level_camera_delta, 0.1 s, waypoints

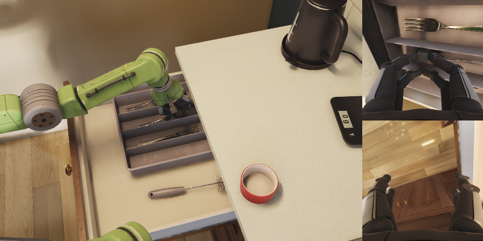R -104 884 211, 0 100 0, 5 0 100, 126, tips 18 -74 147, 18 74 147, -18 74 147, -18 -74 147. L -32 960 783, 25 95 18, -92 29 -26, 17, tips 18 16 147, 18 -17 146, -18 -7 143, -18 7 143. Camera 1786, -1 80 61, 100 2 0

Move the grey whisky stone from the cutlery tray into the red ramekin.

R500499500500500500500 L484457490500500500486t500490496i500513496m500502498r500498498
